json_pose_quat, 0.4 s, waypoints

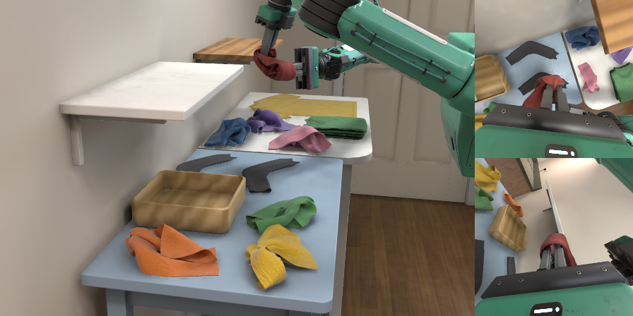R 555 -61 1090, 52 86 1, 9 -6 99, 4. L 615 -127 1136, 27 -14 -95, -48 -88 0, 7. Base. Camera 376 1408 1328, 19 -93 -31, -98 -21 1
{"right": {"position": [0.555, -0.061, 1.090], "rotation": [0.153, 0.225, 0.668, 0.693], "gripper": 0.004}, "left": {"position": [0.615, -0.127, 1.136], "rotation": [0.037, 0.958, -0.243, 0.149], "gripper": 0.007}, "base": [0.000, 0.000, 0.000]}

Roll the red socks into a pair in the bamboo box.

{"right": {"position": [0.555, -0.060, 1.092], "rotation": [0.254, 0.115, 0.691, 0.667], "gripper": 0.000}, "left": {"position": [0.614, -0.117, 1.135], "rotation": [0.032, 0.961, -0.237, 0.139], "gripper": 0.006}}
